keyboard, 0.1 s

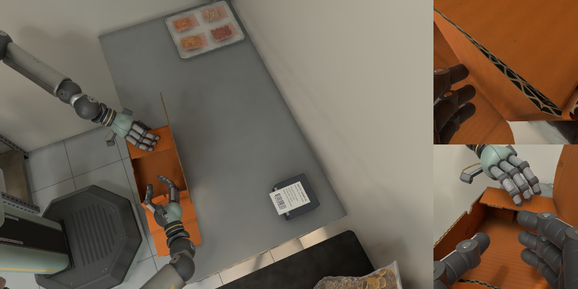R -197 1075 291, -40 12 91, 88 -22 42, 29, tips 0 -26 145, 23 21 146, 0 21 147, -23 23 146. L -233 1093 473, 80 56 -19, -25 60 76, 64, tips 0 42 145, 23 -46 146, 0 -40 147, -23 -40 147. Base. Camera 1929, 0 93 37, 100 0 0

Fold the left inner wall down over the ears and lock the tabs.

R> z5 thumb 0 3 0 ring 0 2 0 L> f1 i1 x6 thumb 0 -1 0 index 0 1 0 ring 0 1 0
